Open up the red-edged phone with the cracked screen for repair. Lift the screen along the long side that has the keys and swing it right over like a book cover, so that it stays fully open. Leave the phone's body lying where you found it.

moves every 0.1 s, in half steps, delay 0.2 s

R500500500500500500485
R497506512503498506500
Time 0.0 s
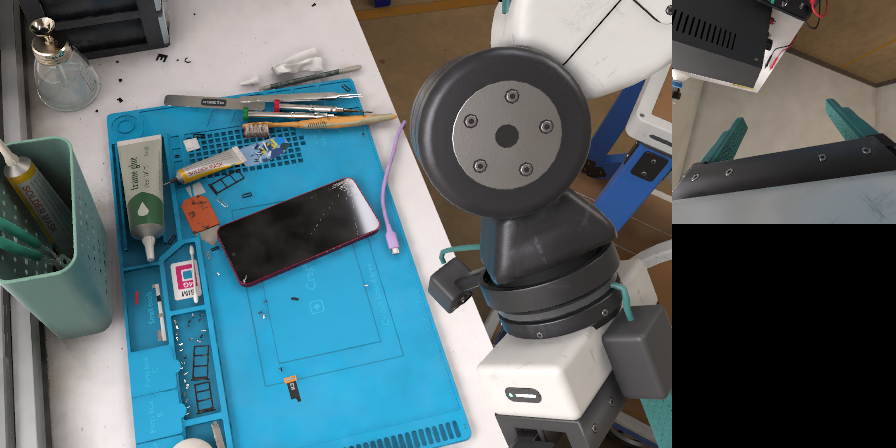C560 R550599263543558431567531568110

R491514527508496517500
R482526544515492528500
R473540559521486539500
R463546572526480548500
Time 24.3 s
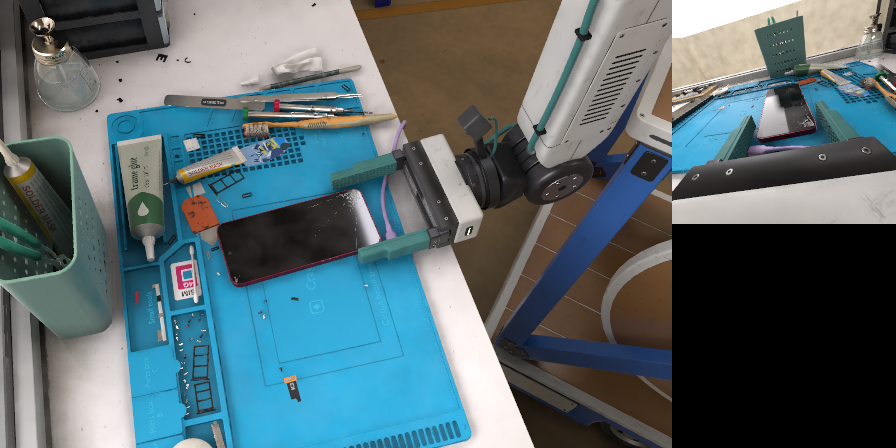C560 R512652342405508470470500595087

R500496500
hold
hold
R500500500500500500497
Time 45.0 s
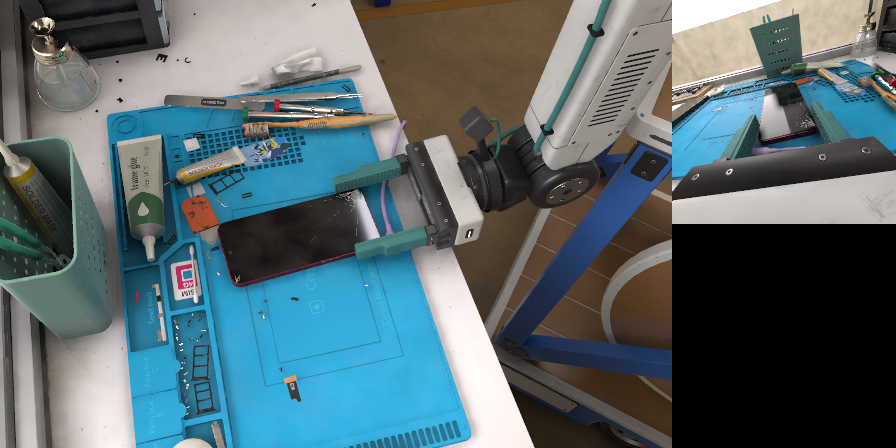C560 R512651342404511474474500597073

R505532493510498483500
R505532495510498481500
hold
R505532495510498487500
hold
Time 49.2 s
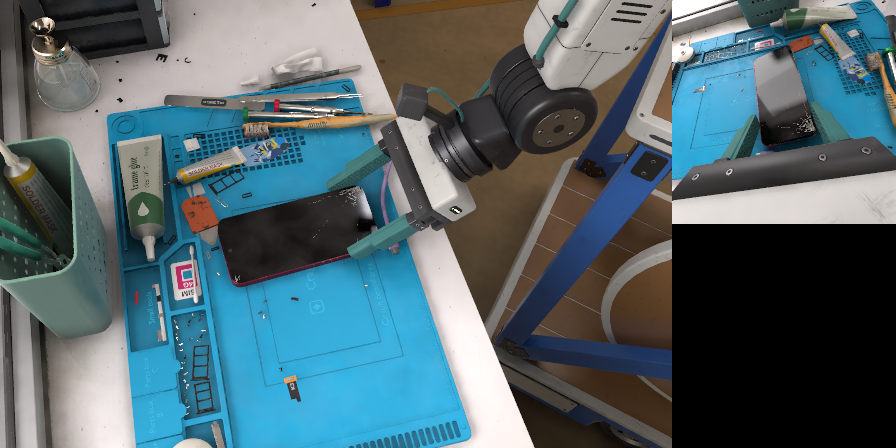C560 R511652342426564480473500596072

R505528495507496493490
hold
hold
hold
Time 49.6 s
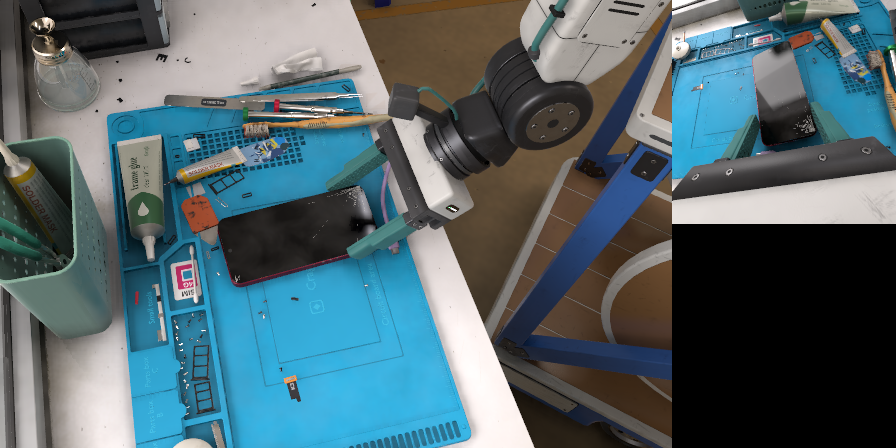C560 R511652342428567480473499596072

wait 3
R503524494504498497506
R502518496
R500512496502498498500
R498508498502500500500
R496506500510502503500
R498502500516502504500
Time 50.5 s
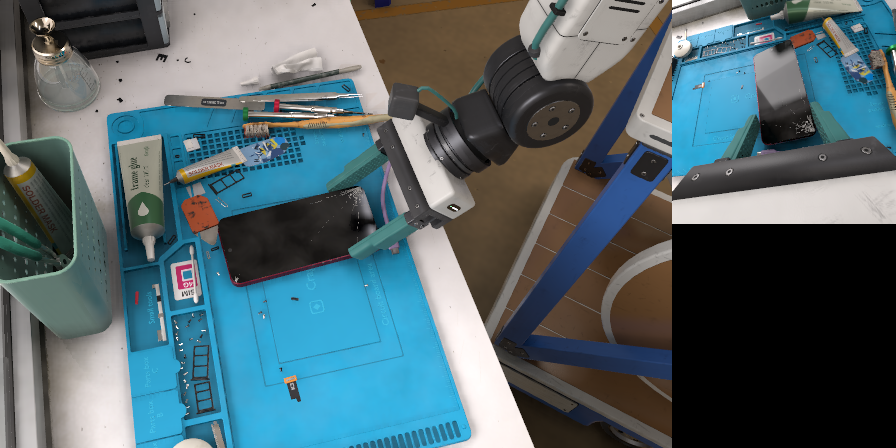C560 R512652341429567479472500596072

R498502500519500506500
R500502500521500507500
R500502500523500507500
R500502500521502507500
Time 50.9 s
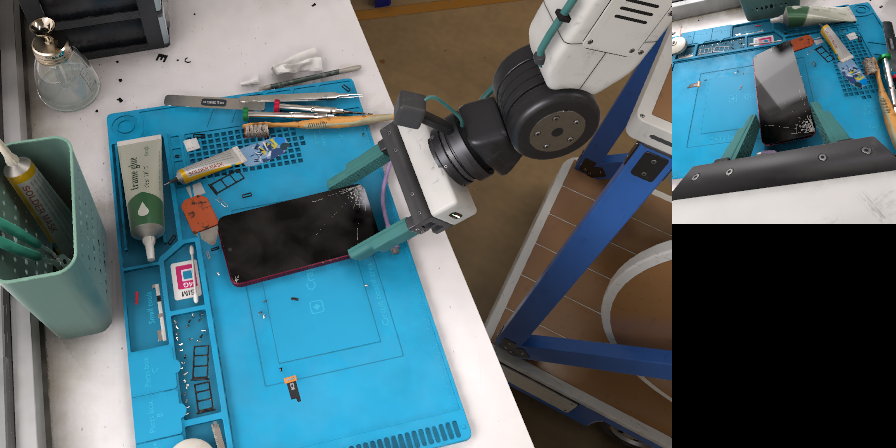C560 R512651341426566486473490596072

R500504500514502504500
hold
R498508502504500499500
hold
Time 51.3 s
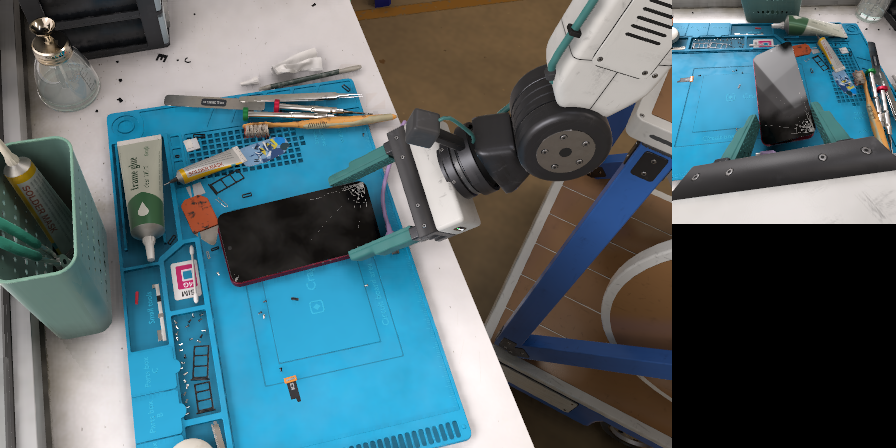C560 R512650341423564494474477594072

hold
R500506502512502503508
R500502500521502507500
R500500500525502507500
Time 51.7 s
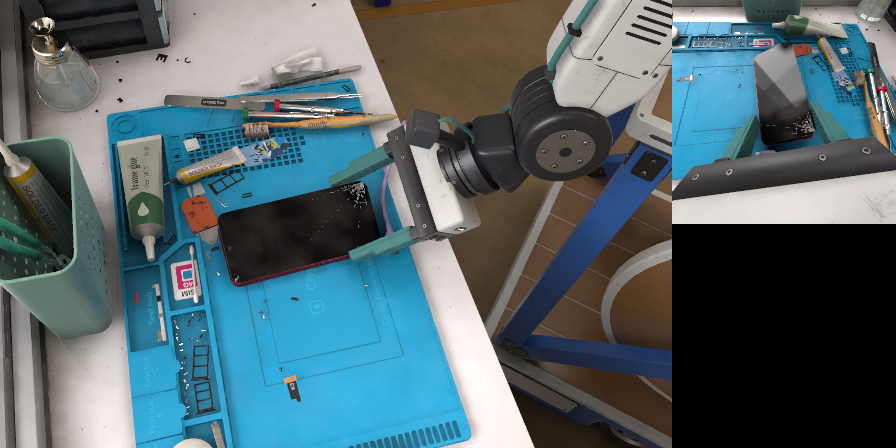C560 R512650341424564494473477594072

R500498498527500507500
R500498498527500507500
R500498496521500507500
R503496494506500501500
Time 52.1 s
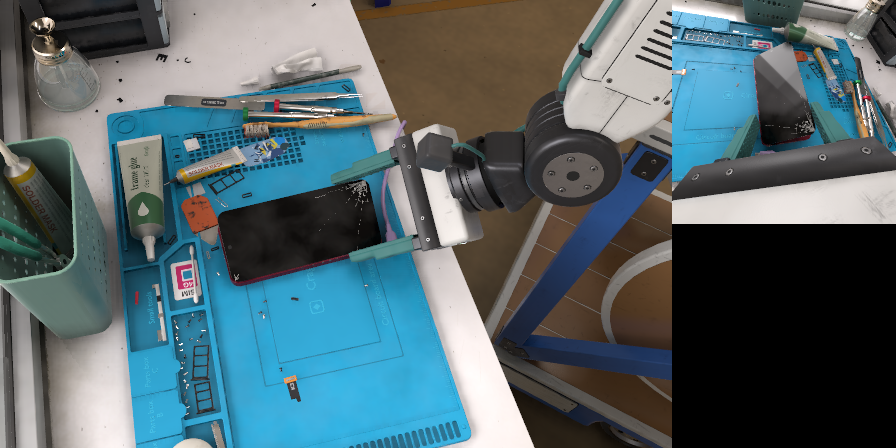C560 R512648340420560505475460588072

R505490491490500497514
R506484485481500494504
R506482481477500491497
R506482481475500491500
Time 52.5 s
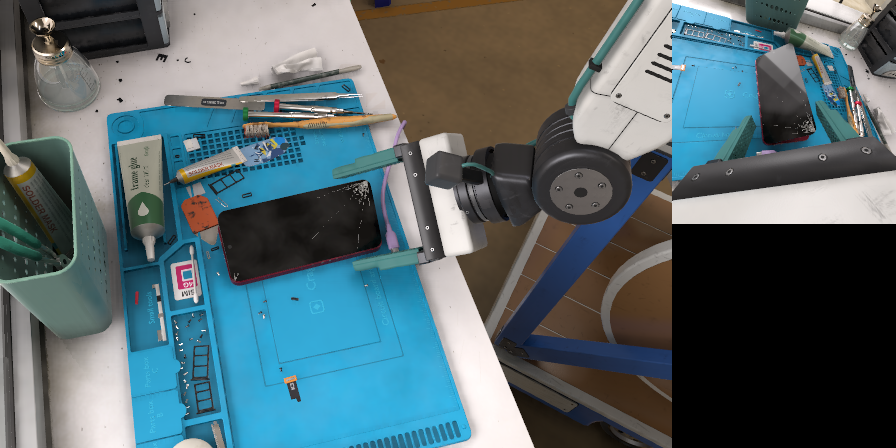C560 R513646339419558508476455586086

R506482483475500491500
R506480483475500493500
R506482485477500493500
R506486487483500494497
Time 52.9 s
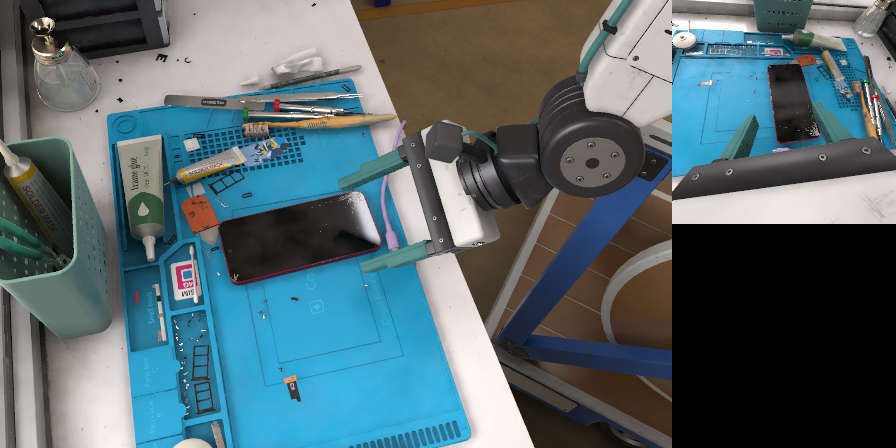C560 R514642335423564496474473593076

R504490486489500495500
R503494490492500497500
R500498498496500500496
R500500500500500500508
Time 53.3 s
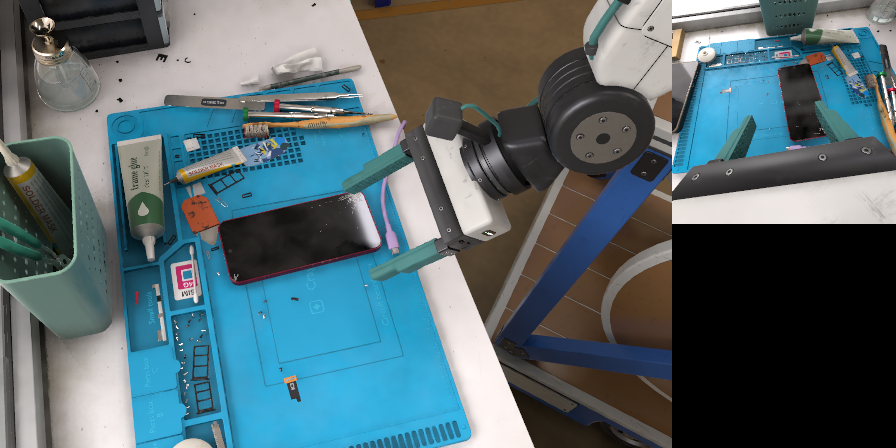C560 R515639331426566488473488596083

R500500500
hold
hold
R500500500500500500497
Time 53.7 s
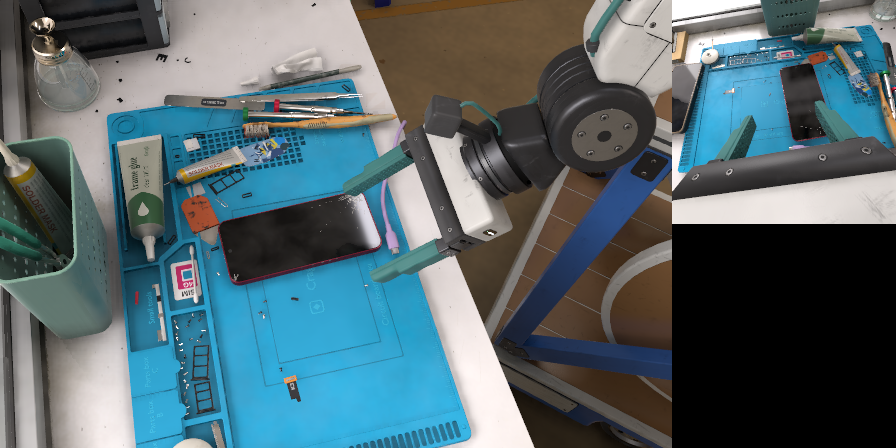C560 R515639331426566487473489596083

hold
hold
R497506510495502511505
R496512520489502523500
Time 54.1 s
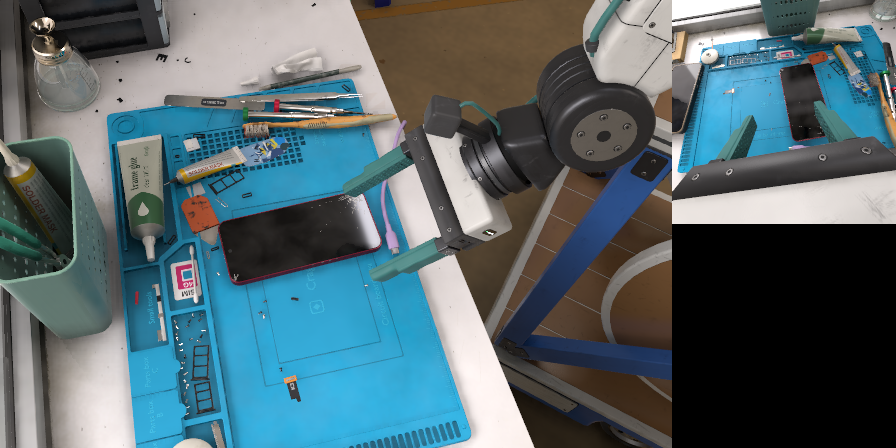C560 R515639331426566487473489596078

R496514520489500527500
R498514518489500527500
R498516518487502527500
R498514520486502529500
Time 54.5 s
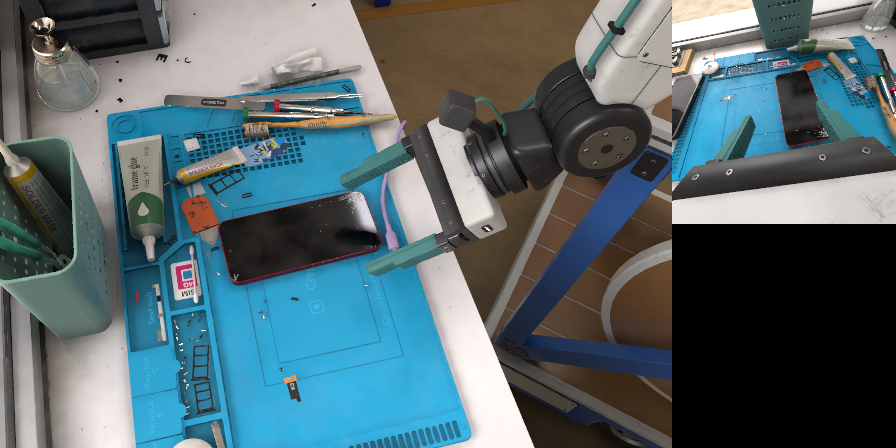C560 R514642334417553483475492597086

R497514522488502529500
R497514522489502527500
R496514520489502527500
R496516520489502527497
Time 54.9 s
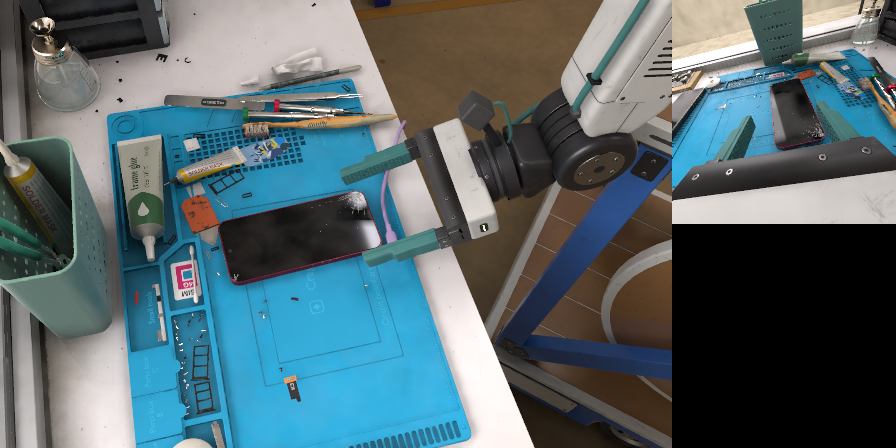C560 R514645339408533480478497598086

R494518515491502527496
R495520507493500523509
R498518504498500514500
R498512502
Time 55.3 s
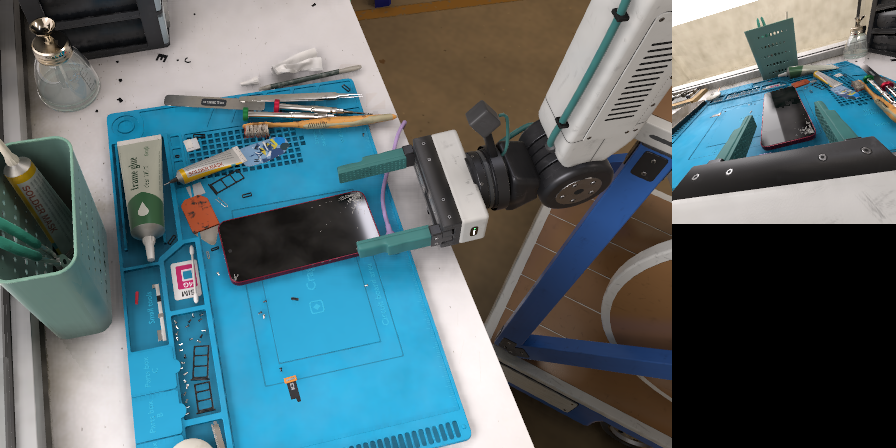C560 R513649343403512480479500598082

hold
hold
R502500500500500500497
hold
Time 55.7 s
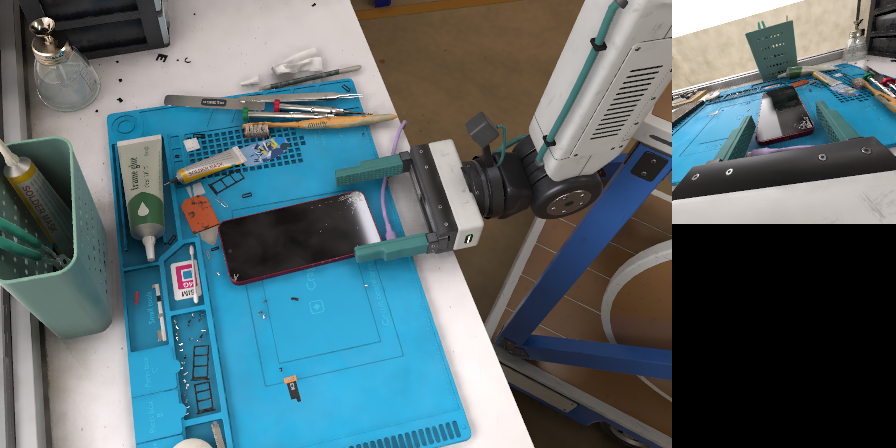C560 R512651343402508480479500598085

R500500500
R500500500500500500496
hold
R500500500
hold
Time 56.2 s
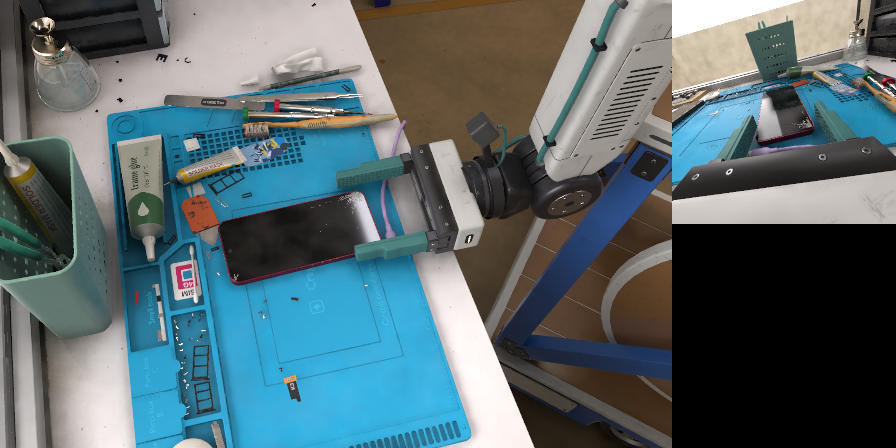C560 R512651343402508479479500598081

hold
R500500500500500500497
R500500500500500500496
hold
R500500500500500500497
hold
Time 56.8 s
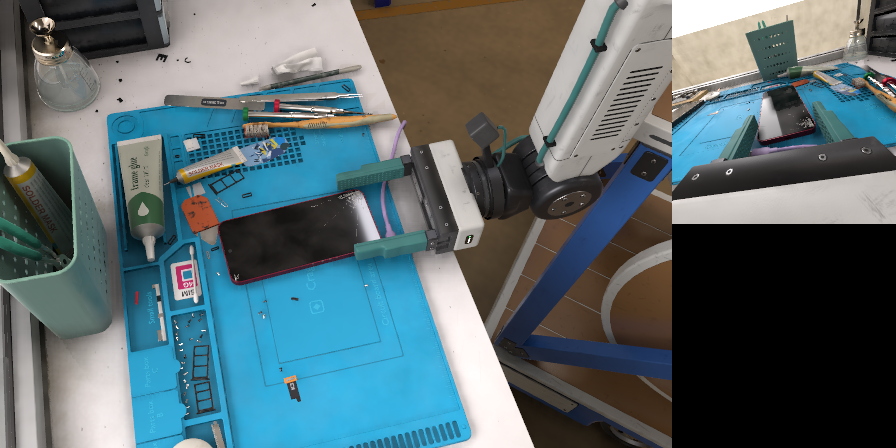C560 R512651343403508479479500598077

R500500502500500500497
hold
R500502502498500500497
hold
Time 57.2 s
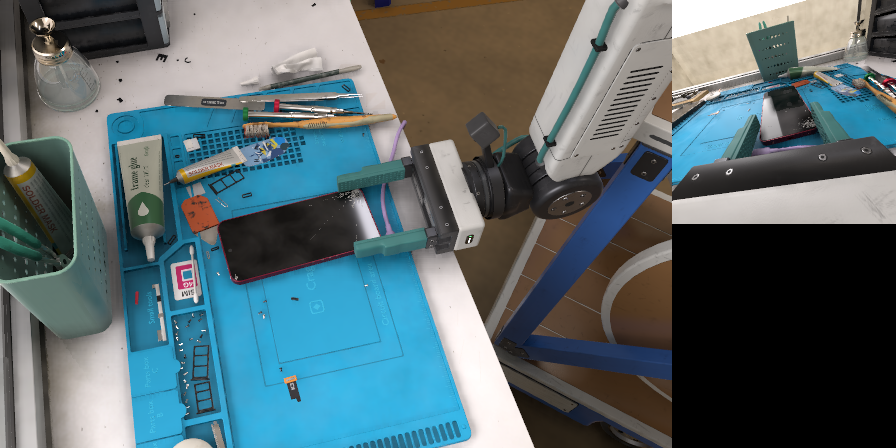C560 R512651343403508479479500598072

hold
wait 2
R500502500500500498500
hold
hold
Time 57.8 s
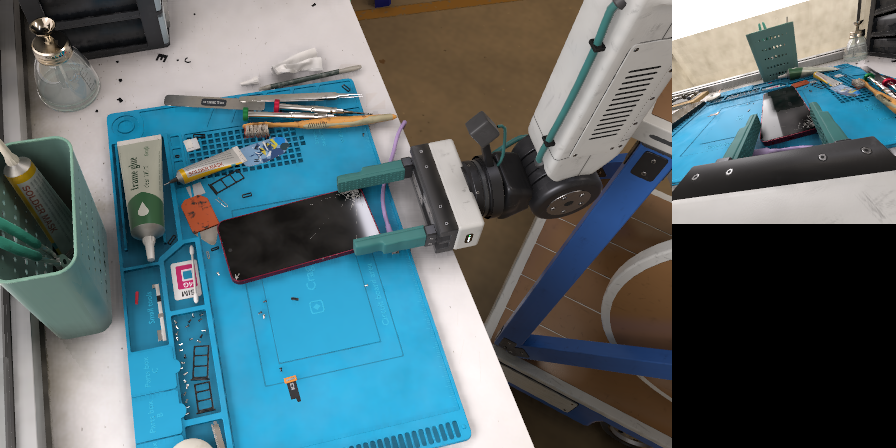C560 R512651343403508479479500598069

hold
R502502500500500500511
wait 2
R500502500
hold
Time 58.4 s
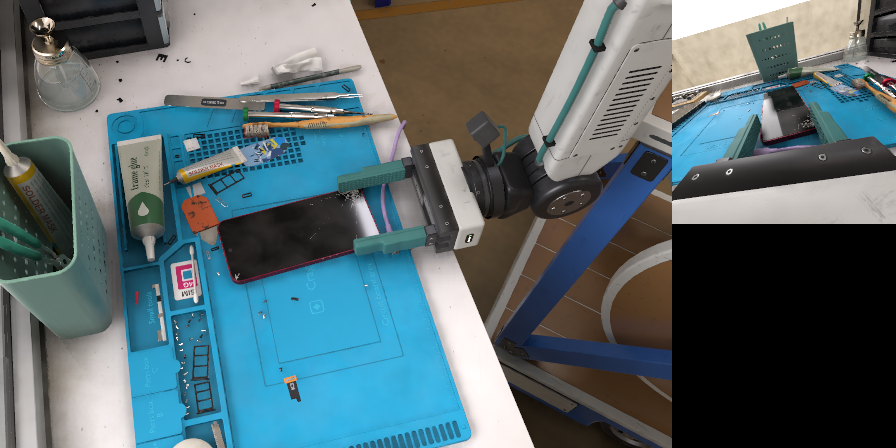C560 R513651343403507479479500598071

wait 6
R500500498
R500500498500500498497
R500502500500500498509
hold
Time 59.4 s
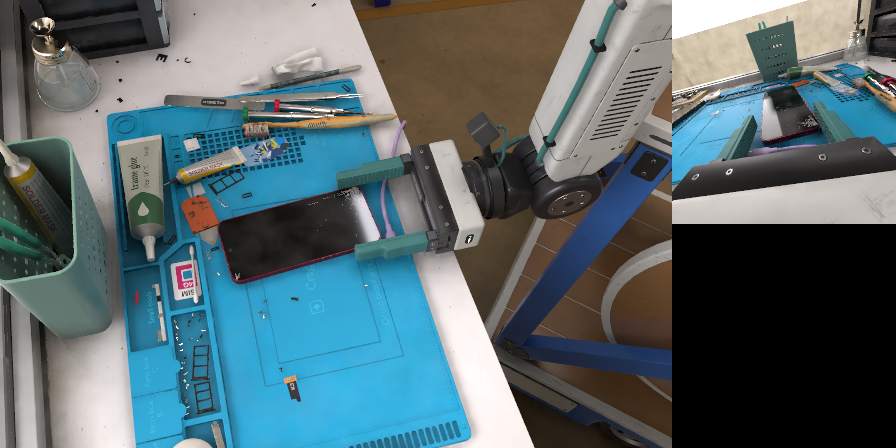C560 R513651343403508479479500598080

hold
hold
R500502500498500500497
R500502500498500500509
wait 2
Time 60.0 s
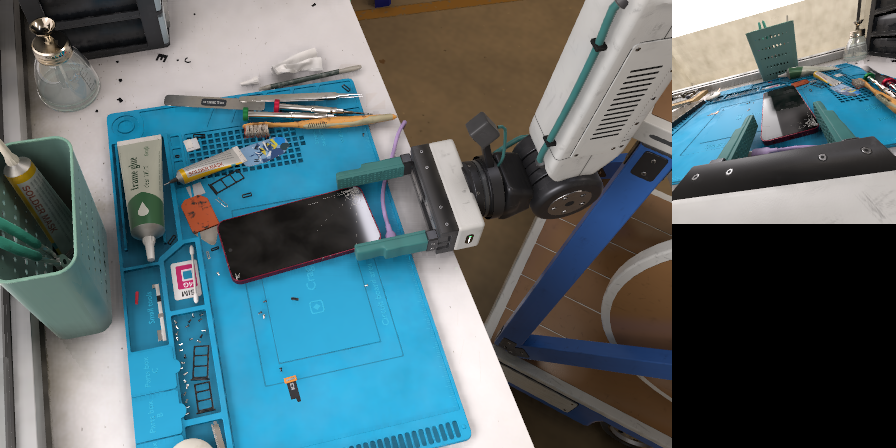C560 R513651343403508479479500598079

R500502500500500498497
hold
hold
R500502500498500500509
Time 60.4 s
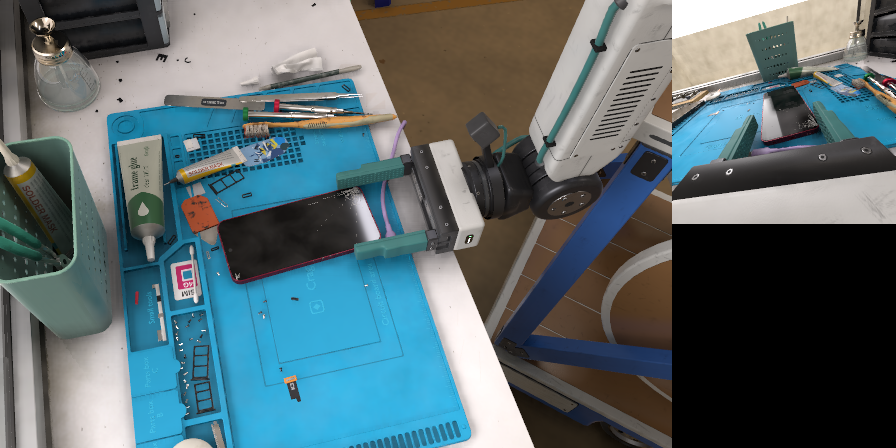C560 R512651343402508479479499598078

R500502500498500500497
hold
hold
hold
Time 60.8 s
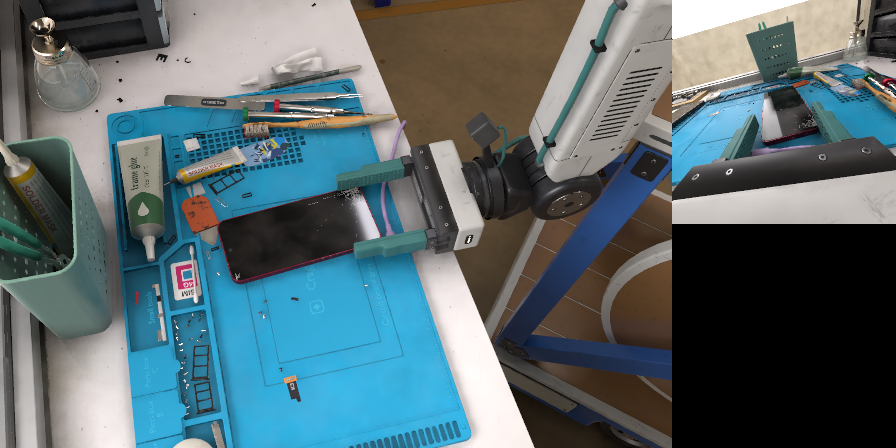C560 R512651343402508479479500598075

R502502500500500498497
hold
R500502500
hold
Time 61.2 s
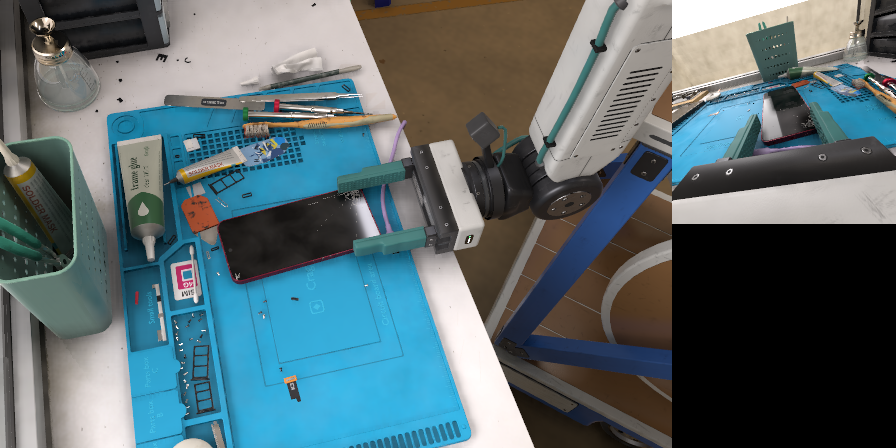C560 R513651343402508479479499598069

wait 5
R500502500498500500511
hold
hold
hold
hold
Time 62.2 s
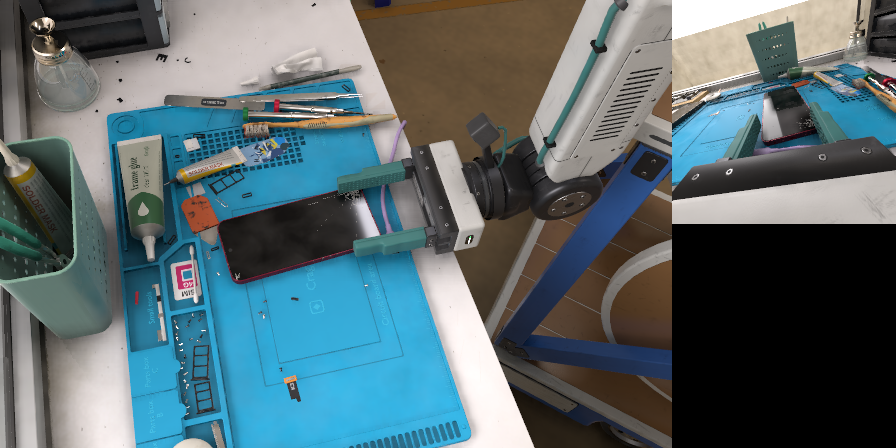C560 R512651342402508479479500598069

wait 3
R500502500500498500500
R502502500500494502500
R502500500498492502500
hold
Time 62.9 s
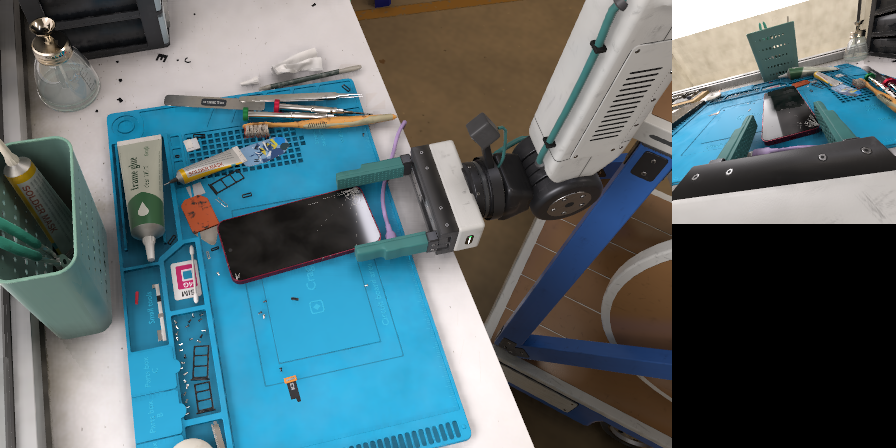C560 R512651342403507479479500598080

hold
hold
R500502500500500500497
R500502500500500500509
hold
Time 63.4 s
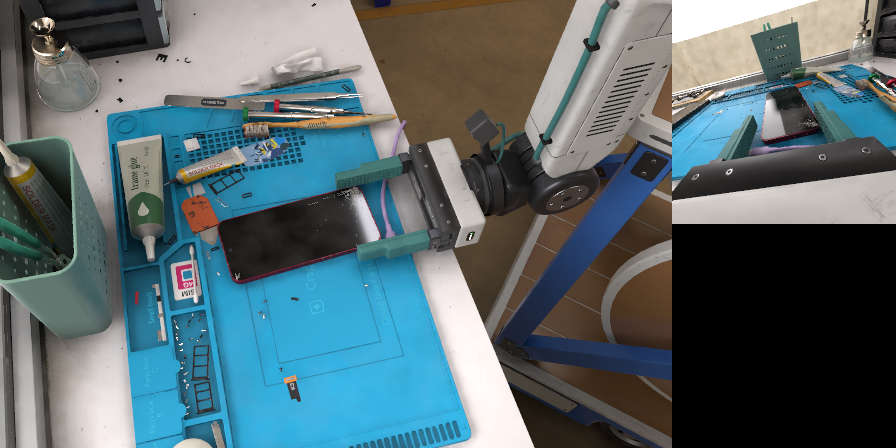C560 R513651342403506475475500597080

hold
R500502500498500498497
hold
hold
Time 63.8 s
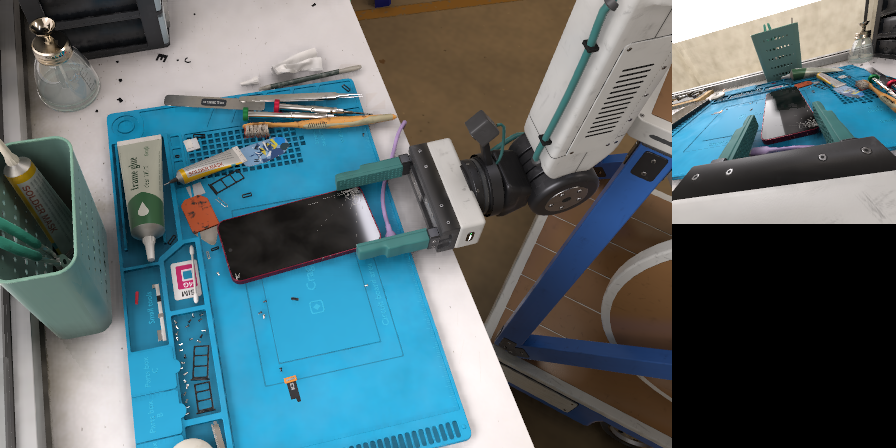C560 R513651342403506475475500597077

R500502500500500498497
hold
R502502500500500500497
hold
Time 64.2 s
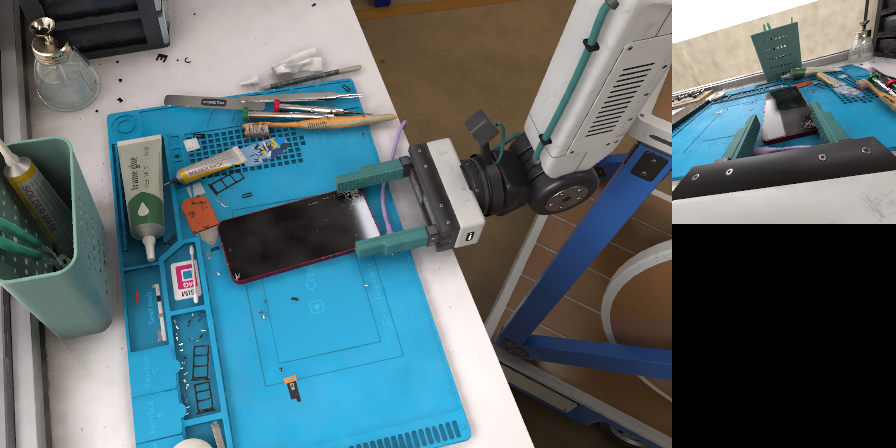C560 R513651342403506475475500597071

hold
R500500500498500498500
hold
hold
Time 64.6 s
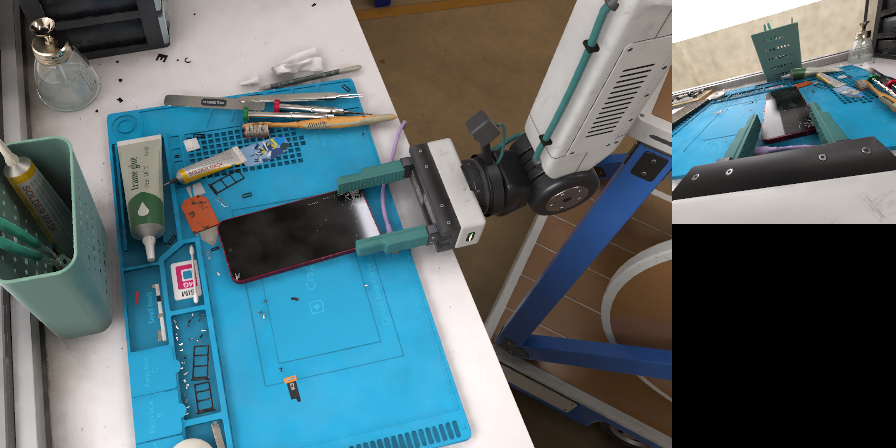C560 R513651342403506475475499597068

R500502500
hold
hold
R500498500
R500494500500500500520
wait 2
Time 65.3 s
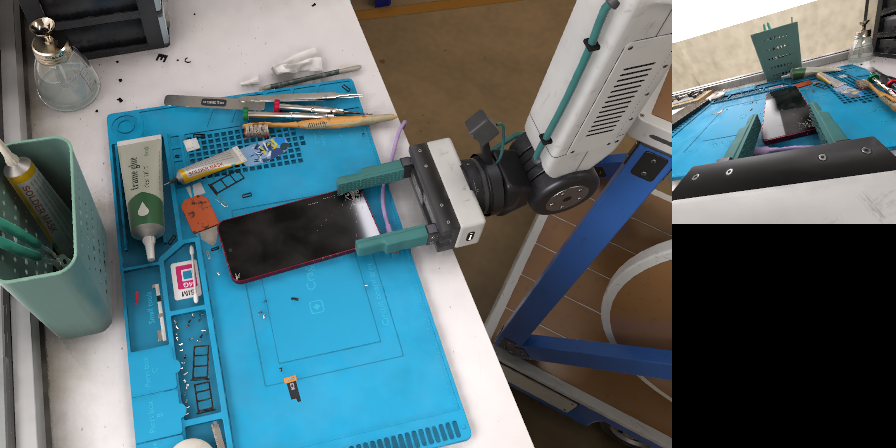C560 R513651342403506475475500597068

hold
hold
hold
hold
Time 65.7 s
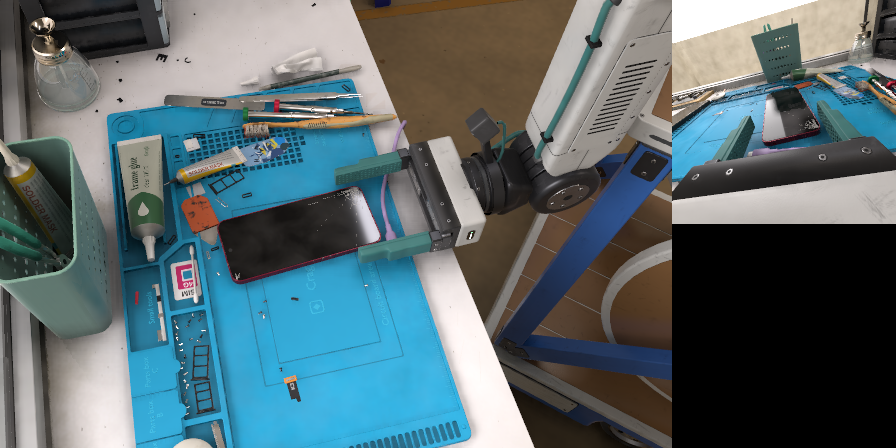C560 R513650342403506475475500597088

hold
hold
R500504500
R500506502
R500504502
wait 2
R500500500500500500497
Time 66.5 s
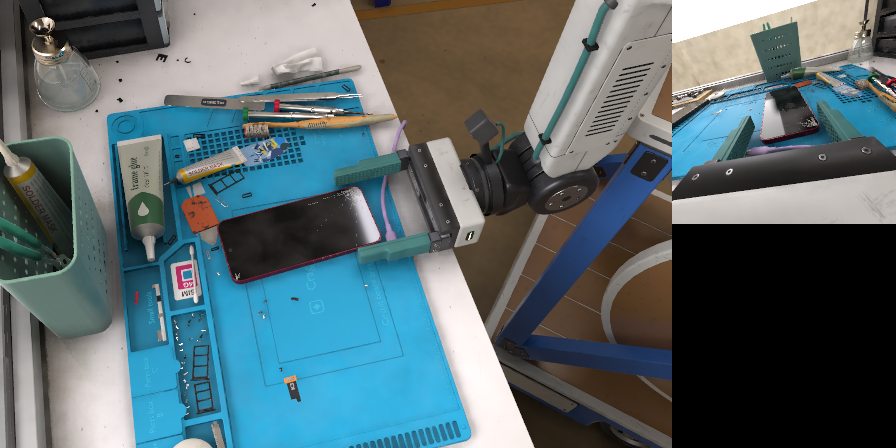C560 R513651343403506475475500597088

R500500500500500500496
R500500500500500500509
R500498500500500500497
hold
hold
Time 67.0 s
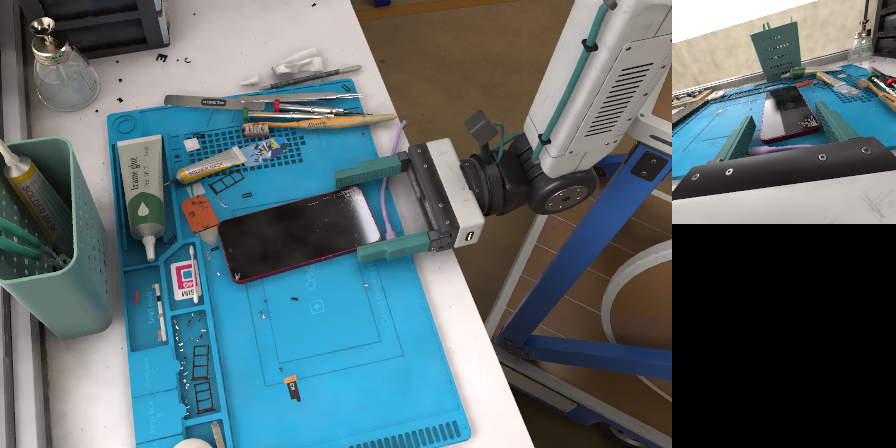C560 R513651343403506475475500597084

R500500500500500500509
R500500500500500500509
R500500500500500500497
hold
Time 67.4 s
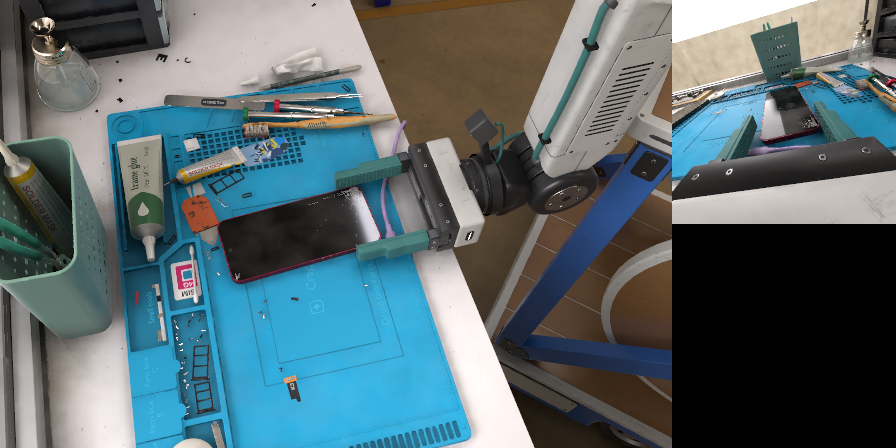C560 R513651343403506475475500597081

R502500500500500500497
hold
R500500500500500500497
hold
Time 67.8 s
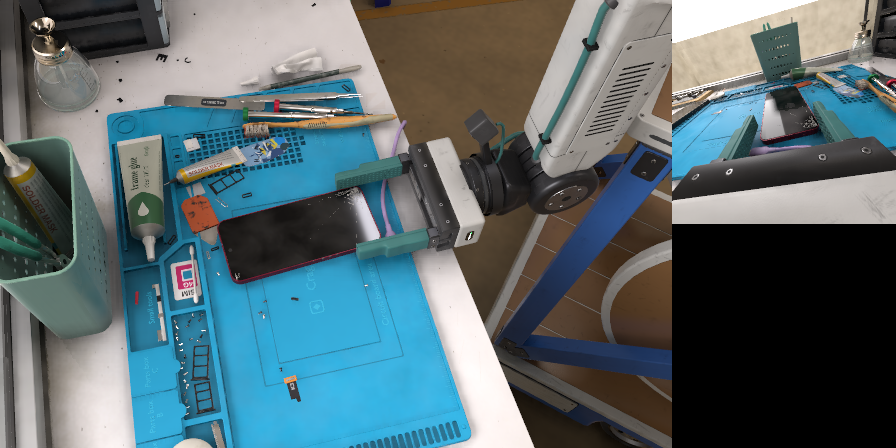C560 R513651343403506475475500597078

hold
R500500500500500500497
R500500500500500498497
hold
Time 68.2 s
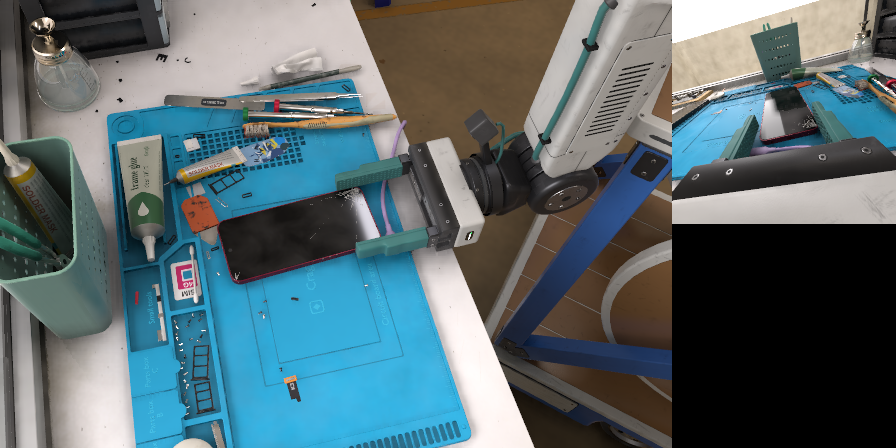C560 R513651343403506475475500597075

hold
R502500500500500500497
R502502500500500500497
R500502500
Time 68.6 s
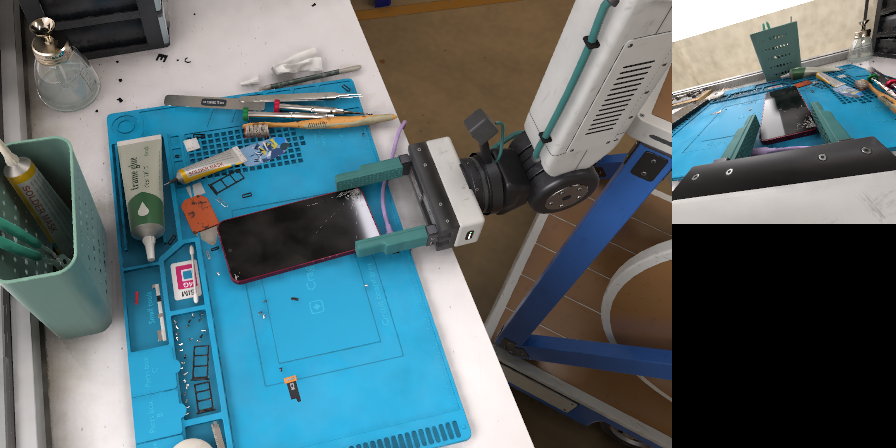C560 R513651343403507476475500597073

hold
R500502500498500500496
R500500500498500500497
hold
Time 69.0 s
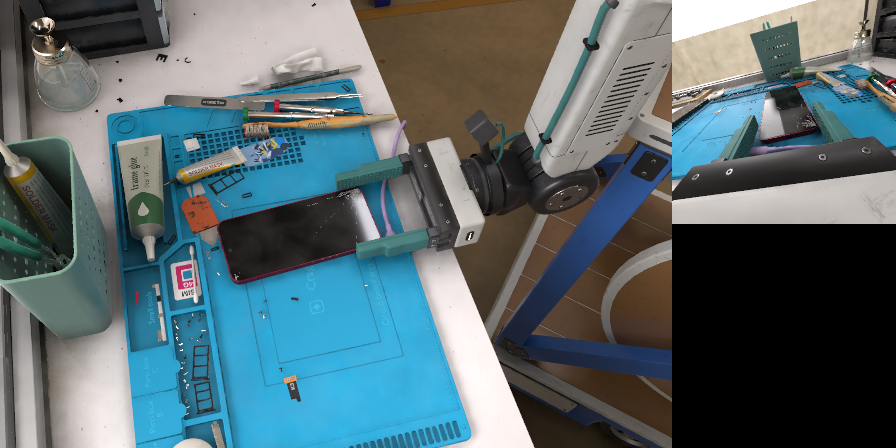C560 R513651343403506476476500597069

hold
hold
R500502500500500500497
hold
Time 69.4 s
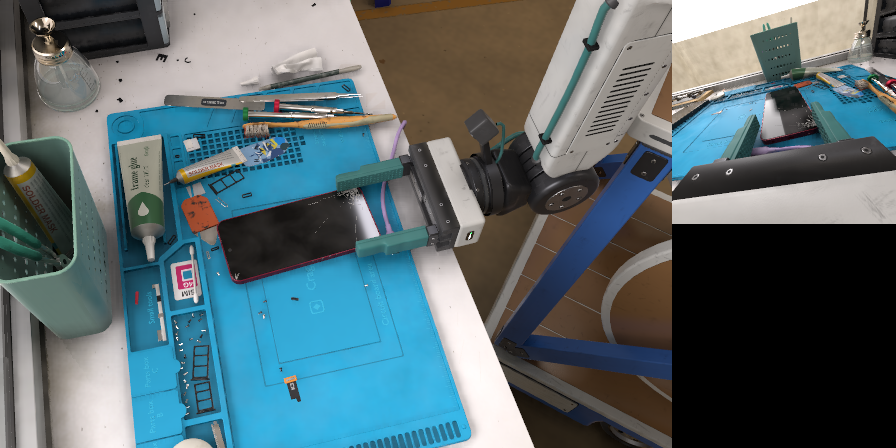C560 R513651343403506476475500597074

hold
hold
hold
hold
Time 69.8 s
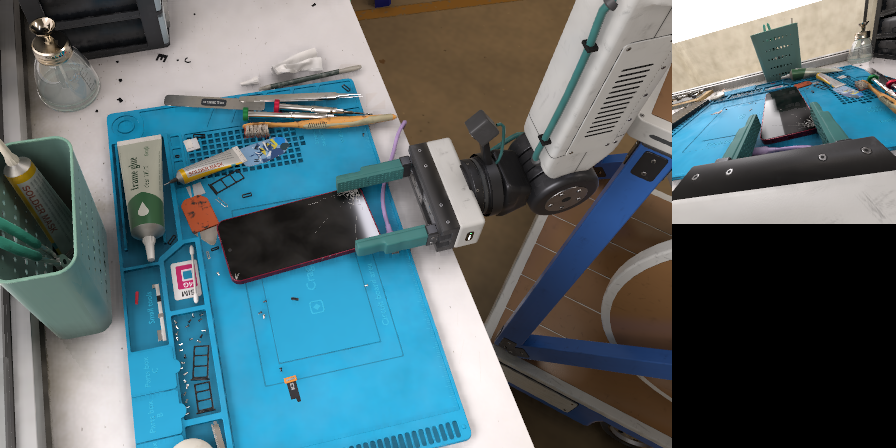C560 R513651343403506476476499597070

R502498500
R502494500500500496515
R500494498501498488500
R498498498504498482500
R496500500505498478500
R498502500505498478500
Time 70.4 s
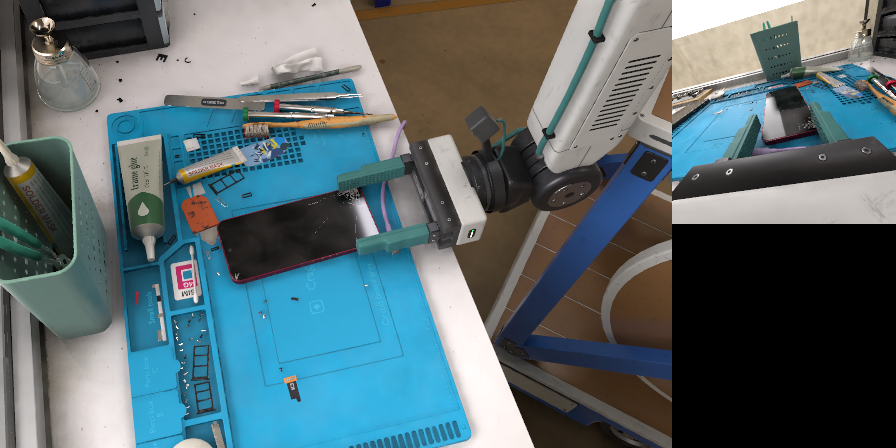C560 R513650342404510475475500597070

R500500502504500486500
hold
R500504500
R500508500
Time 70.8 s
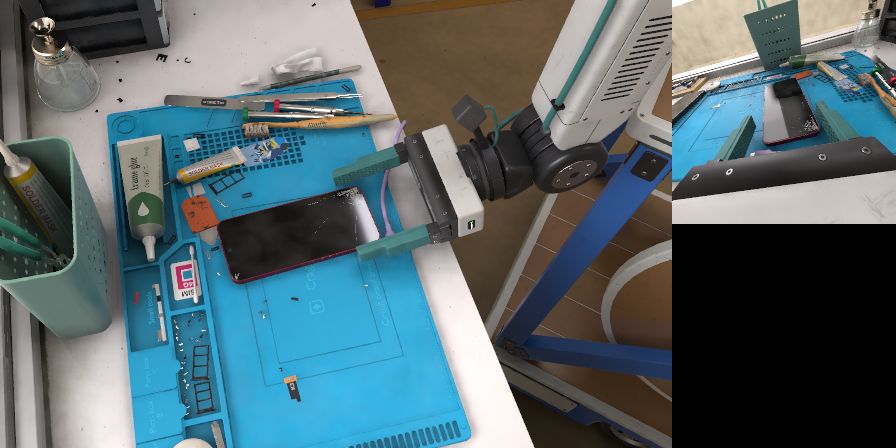C560 R512650342406524475474500597085

hold
hold
hold
R500500500500500500497
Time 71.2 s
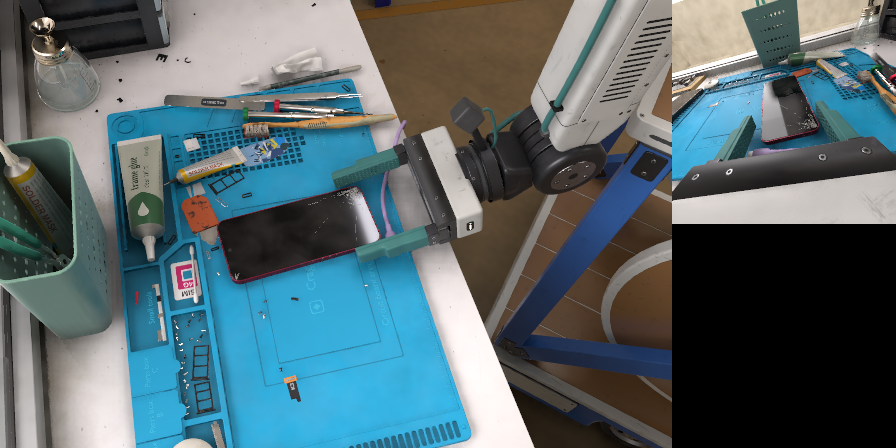C560 R512651343406524475474500597085

R500500500500500500496
R500500500500500500509
R500500500500500500497
hold
hold
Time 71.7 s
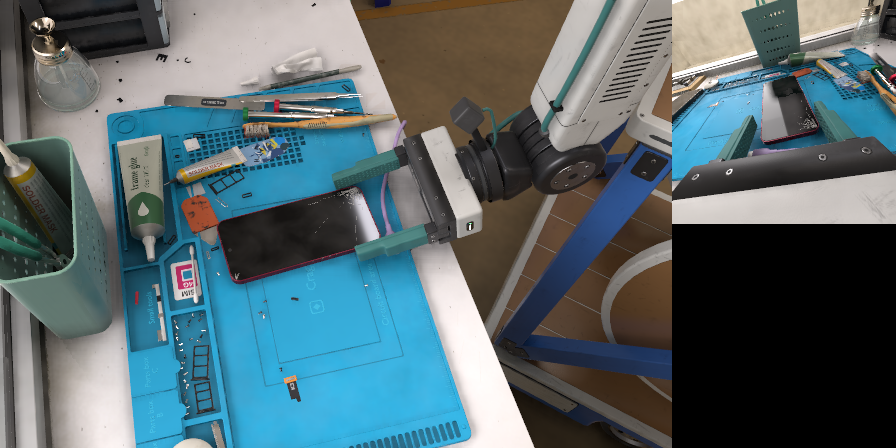C560 R512651343406524475474500597081

hold
hold
R500500500500500500497
hold
